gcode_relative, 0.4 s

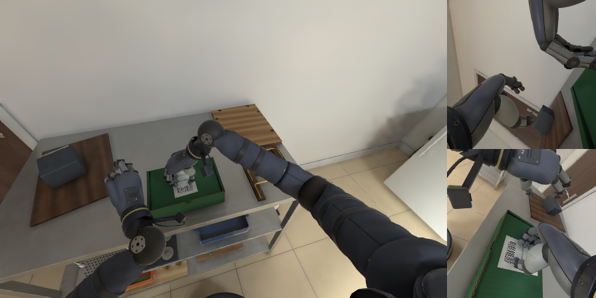R 495 65 94, 3 0 -100, 4 100 0, 30, tips 15 24 124, 21 69 125, 4 69 125, -12 70 121, -27 72 109. L 474 228 172, 61 64 -46, -66 10 -74, 60, tips 15 -9 124, 24 -84 126, 6 -85 125, -10 -40 66, -22 -39 59. Base. Head -9 46. Camera 132 -13 609, 69 -11 -72, -16 -99 0

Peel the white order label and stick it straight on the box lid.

T1 G91 G1 X-13.3 Y-2.3 Z-14.6 A0.0 B0.0 C0.0 S30.4
T1 M100 (thumb) -0.2 0.1 1.0
T1 M100 (index) 1.1 -0.1 1.0
